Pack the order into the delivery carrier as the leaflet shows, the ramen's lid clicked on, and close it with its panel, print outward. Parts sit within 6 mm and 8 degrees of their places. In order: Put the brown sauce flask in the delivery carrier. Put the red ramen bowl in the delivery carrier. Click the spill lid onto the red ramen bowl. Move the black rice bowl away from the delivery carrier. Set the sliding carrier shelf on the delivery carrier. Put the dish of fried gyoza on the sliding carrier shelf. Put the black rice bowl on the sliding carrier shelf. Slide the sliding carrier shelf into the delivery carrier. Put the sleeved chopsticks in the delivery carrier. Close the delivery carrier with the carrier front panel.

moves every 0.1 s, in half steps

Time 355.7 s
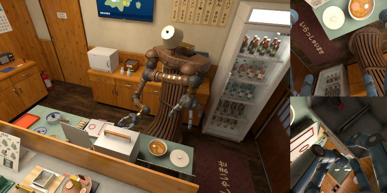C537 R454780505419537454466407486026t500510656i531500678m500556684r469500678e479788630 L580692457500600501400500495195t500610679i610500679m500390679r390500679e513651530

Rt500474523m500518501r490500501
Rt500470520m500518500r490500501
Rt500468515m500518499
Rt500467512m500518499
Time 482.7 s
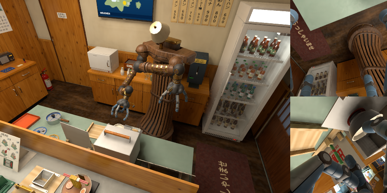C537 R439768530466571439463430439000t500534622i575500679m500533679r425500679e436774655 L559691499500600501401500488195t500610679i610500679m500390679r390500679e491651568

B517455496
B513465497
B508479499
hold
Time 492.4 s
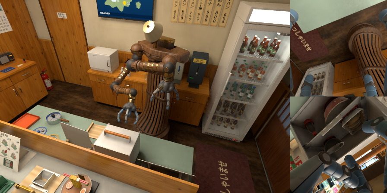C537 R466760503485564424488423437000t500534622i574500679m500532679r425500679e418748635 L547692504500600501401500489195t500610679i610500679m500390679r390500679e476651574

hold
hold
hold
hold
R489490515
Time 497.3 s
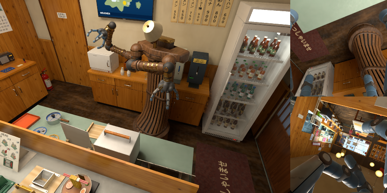C537 R368629661437543435556466424000t500534622i574500679m500532679r425500679e385678768 L546692504500600501401500489195t500610679i610500679m500390679r390500679e476651573

hold
R506498500
R510498499
hold
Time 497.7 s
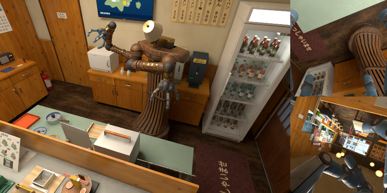C537 R369629661437543435556466424000t500534622i574500679m500532679r425500679e385678768 L546691505500600501401500489195t500610679i610500679m500390679r390500679e476651573

R507498499
hold
hold
Lt500497500i497500500m500503500r503500500
Lt500493502i490500503m500510503r510500503
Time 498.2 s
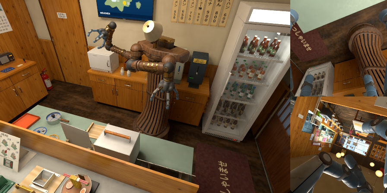C537 R369629661437543435556466424000t500534622i574500679m500532679r425500679e385678768 L546691505500600501401500489195t500609679i609500679m500391679r391500679e476651573

Lt500472508i482500505m500518505r518500505
Lt500472507i482500504m500518504r518500504
Lt500472505i482500504m500518504r518500504
Lt500471501i482500502m500518502r518500502
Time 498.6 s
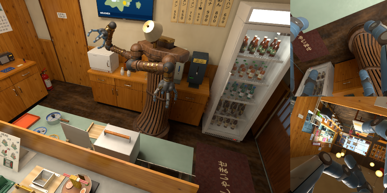C537 R369629661437543435556466424000t500534622i574500679m500532679r425500679e385678768 L546691505500600501401500489146t500577687i588500684m500412684r412500684e476651573

Lt500471500i482500502m500518502r518500502
Lt500475498i482500501m500518501r518500501
Lt500483496i482500500m500518500r518500500
Lt500487495i482500499m500518499r518500499
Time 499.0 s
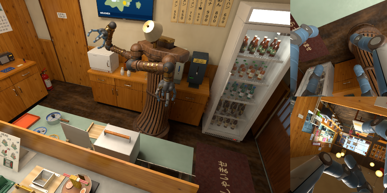C537 R369629661437543435556466424000t500534622i574500679m500532679r425500679e385678768 L546691505500600501401500489090t500544685i566500686m500434686r434500686e476651573

Lt500489494i482500498m500518498r518500498
Li482500497m500518497r518500497
Li483500496m500517496r517500496
Lt500499499i483500495m500517495r517500495
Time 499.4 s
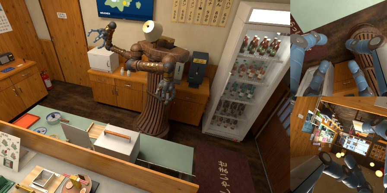C537 R369629661437543435556466424000t500534622i574500679m500532679r425500679e385678768 L546691505500600501401500489056t500533679i543500683m500457683r457500683e476651573

L504500499i487500496m500517494r513500496
L503502497i492500498m500516494r508500498
Lm500516493
Lm500515492
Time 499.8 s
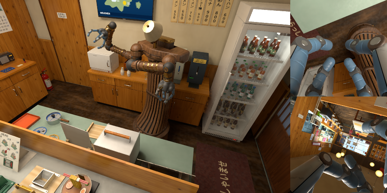C537 R369629661437543435556466424000t500534622i574500679m500532679r425500679e385678768 L546692504500600501401500489036t500533679i531500679m500477675r469500679e476651573

Lm500515491
Lm500514491
Lm500514490 B503498498
Lm500513489 B512494493
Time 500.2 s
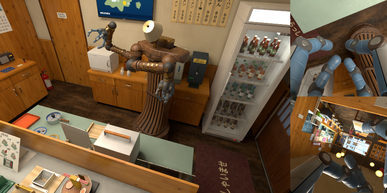C537 R369629661437542435556466424000t500534622i574500679m500532679r425500679e384678768 L546692504500600501401500489017t500532679i530500679m500496664r470500679e475651573

Lm500512489 B523488487
Lm500512488 B530484484
Lm500511488 B529485485
Lm500510487 B522489488
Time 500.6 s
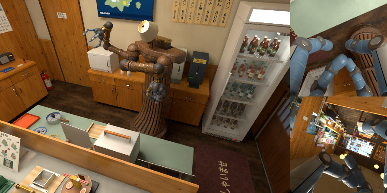C537 R354630664435543438552466422000t500534622i574500679m500532679r425500679e376678770 L525692499501600501400501493002t500532679i530500679m500511649r470500679e458651572

Lm500509487 B510495494
Lm500509487
Lm500508486
Lm500507486
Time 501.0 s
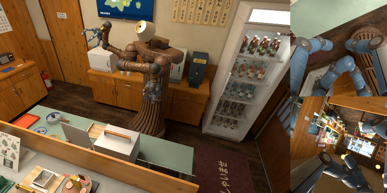C537 R355628666434542438552466422000t500534622i574500679m500532679r425500679e375677771 L523691500500600500400500494000t500532679i530500679m500522632r470500679e455650571

Lm500505488
Lm500503490
Lm500501492
Lm500500494
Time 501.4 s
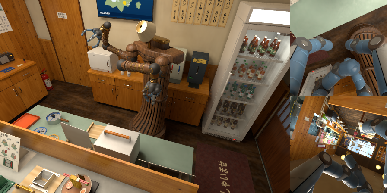C537 R352629665434543438551466421000t500534622i574500679m500532679r425500679e374678771 L520692499501600501400501495000t500532679i530500679m500527618r470500679e455651572

Lm500499495
hold
L503502500
L483508496500506500500
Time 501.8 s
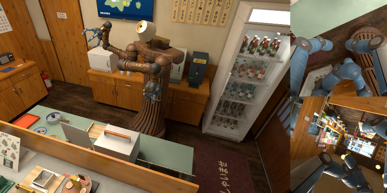C537 R354629666434542438552466421000t500534622i574500679m500532679r425500679e375678771 L522692499500600501400500494000t500532679i530500679m500526613r470500679e455651572

L465514493498514501500
R500500500 L443524489497522500500
L423534485496530501500e475520541
L412538481496534501500e474520544
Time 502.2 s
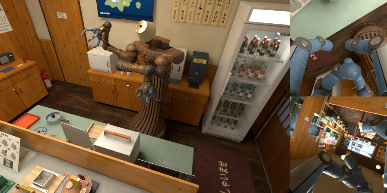C537 R353629666434543438551466421000t500534622i574500679m500532679r425500679e375678771 L509697497500600499401500511000t500532679i530500679m500526613r470500679e450654578

L409538481494534502500e477520541
L411540480494536502500
L411540480494536502500
L409538478494534502500e483528529
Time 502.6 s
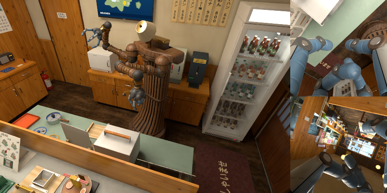C537 R353629666434543438551466421000t500534622i574500679m500532679r425500679e375678771 L488706492499600496407501537000t500532679i530500679m500526613r470500679e446660586

L408540480494534502500e485522529
L408540480493536501500e487522525
L408540483493536501500e487526522
L409540481493536501500e489526518
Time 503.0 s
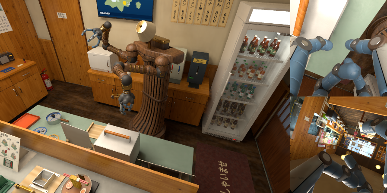C537 R353629666434543438551466421000t500534622i574500679m500532679r425500679e375678771 L467715487498600492420503560000t500532679i530500679m500526613r470500679e443665591

L409540481493536501500e491526514
L410540483493536501500
L412542484493534501500
L412544487494534500500
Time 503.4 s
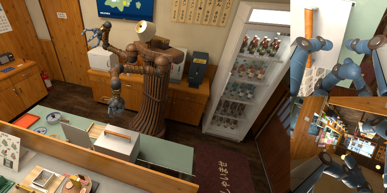C537 R353629666434543438551466421000t500534622i574500679m500532679r425500679e375678771 L446724484496599489439507579000t500532679i530500679m500526613r470500679e441671594

L410542488493536498500e494530502
L411542490492536499500e495524504
L413542491492534499500e496528498
L414544493492534499500e496532495
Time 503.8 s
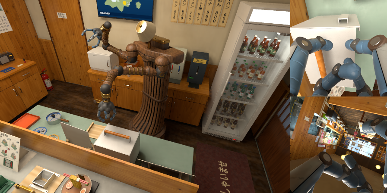C537 R353629666434543438552466421000t500534622i574500679m500532679r425500679e375678771 L425734481495599485462512592000t500532679i530500679m500526613r470500679e440677594

L415546497492536499500e496534495
L415546500493536498500e499536496
L416546502493534498500e501532492
L419548505493534498500e501532489
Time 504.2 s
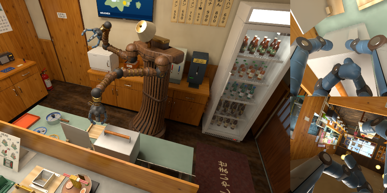C537 R353629666434543438551466421000t500534622i574500679m500532679r425500679e375678771 L406744481494598482488517598000t500532679i530500679m500526613r470500679e439684593

L419548507490536498500e499534490
L420548512490536498500e500534494
L421550516492534497500e503534492
L424550519492534497500
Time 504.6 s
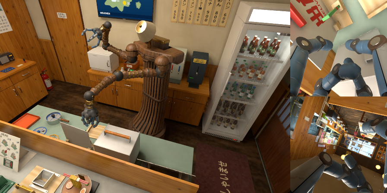C537 R353629666434543438552466421000t500534622i574500679m500532679r425500679e375678771 L387755484493597479515522596000t500532679i530500679m500526613r470500679e439691592

L431550521492532497500
L446536518493524498500
L467524511496516498500
L486508505498510501500
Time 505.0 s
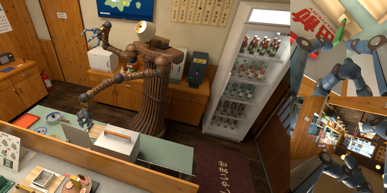C537 R353629666434543438552466421000t500534622i574500679m500532679r425500679e375678771 L374764487492597476533525591000t500532679i530500679m500526613r470500679e440697590

hold
L506498500
hold
L503500500
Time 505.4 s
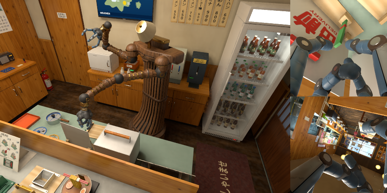C537 R353629666434543438552466421000t500534622i574500679m500532679r425500679e375678771 L373765488491597476534526590000t500532679i530500679m500526613r470500679e440697591

L502508499
L500520497500498500500
L499536496
L498546494
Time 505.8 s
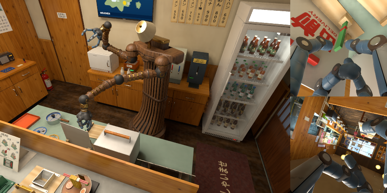C537 R353629666434543438552466421000t500534622i574500679m500532679r425500679e375678771 L372769487491597476534526591000t500532679i530500679m500526613r470500679e441700589

L499542496498500501500e506516479
L503530497e505514488
L502514499e505512488
L503508500
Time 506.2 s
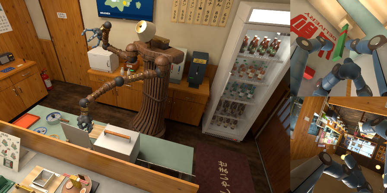C537 R353629666434543438552466421000t500534622i574500679m500532679r425500679e375678771 L372777486491596475533526590000t500532679i530500679m500526613r470500679e441703587

L503502500
hold
hold
hold
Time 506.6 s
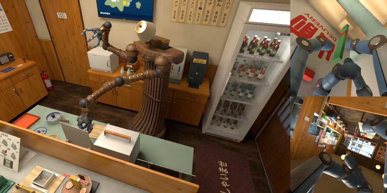C537 R353629666434543438552466421000t500534622i574500679m500532679r425500679e375678771 L372778486491596475533526590000t500532679i530500679m500526613r470500679e441703587

hold
hold
L504496502
hold
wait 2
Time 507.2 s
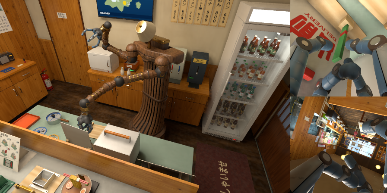C537 R353629666434543438552466421000t500534622i574500679m500532679r425500679e375678771 L372777486491596475533526590000t500532679i530500679m500526613r470500679e441703587

Li493500500r507500500
hold
Li493500500r507500500
Li493500500r507500500
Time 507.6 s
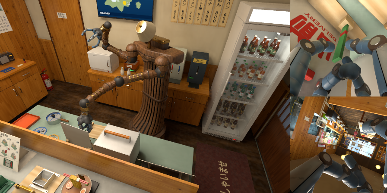C537 R353629666434543438552466421000t500534622i574500679m500532679r425500679e375678771 L372777486491596475533526590000t500532679i524500679m500526613r476500679e441703587

Li493500500r507500500
Li493500499r507500499
Li493500499r507500499
Li493500499r507500499
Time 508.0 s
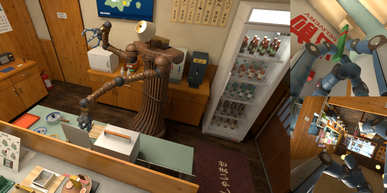C537 R353629666434543438552466421000t500534622i574500679m500532679r425500679e375678771 L372777486491596475533526590000t500532679i516500679m500526613r484500679e441703587

Li492500499r508500499
hold
Li491500497r509500497
Li487500494r512500494
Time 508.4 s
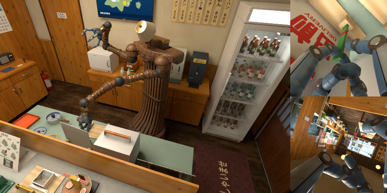C537 R353629666434543438552466421000t500534622i574500679m500532679r425500679e375678771 L372777486491596475533526590000t500532679i512500680m500526613r488500680e441703587

L503498500i485500491r514500492
L503494500i484501491r516500491
L504486499
L506464500
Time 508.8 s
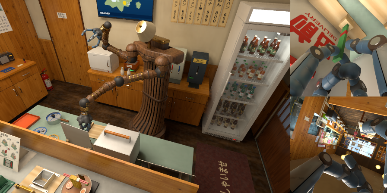C537 R353629665434543438552466421000t500534622i574500679m500532679r425500679e375678771 L372776486491596475533526590000t500532679i511500680m500526613r489500680e441703587

L504442502
L503426503
L504426502e501462489
L504442499e504468489
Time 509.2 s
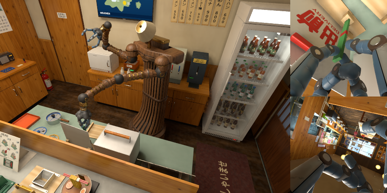C537 R353629666434543438552466421000t500534622i574500679m500532679r425500679e375678771 L372762486490596475533527590000t500532679i511500680m500526613r489500680e440695588

L504464499e504480486
L504482499
hold
hold
